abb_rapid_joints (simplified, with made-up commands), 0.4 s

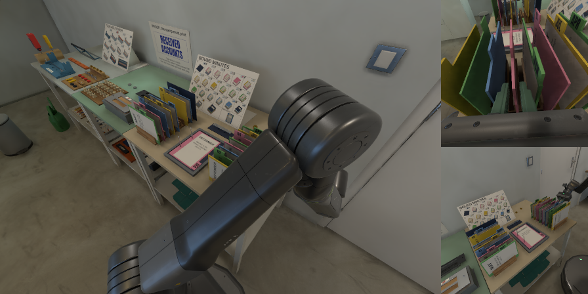R joints 113 53 91 -131 -82 -146, 86 -477 898, 86 12 -50, 11 -99 -3, 18. Torso joints 419. Base. Head -44 45. Camera -114 -60 1462, 51 -49 -71, -70 -72 0
MoveAbsJ [112.8,52.5,90.8,-131.1,-81.8,-146.5], v10, fine, tool0;
g_MoveTo 17.6;
Set_torso [418.6];
Set_base [0.0,0.0,0.0];
Set_head [-44.3,45.1];

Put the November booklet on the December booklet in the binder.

MoveAbsJ [112.8,52.4,91.0,-131.0,-81.7,-146.5], v10, fine, tool0;
g_MoveTo 0.0;
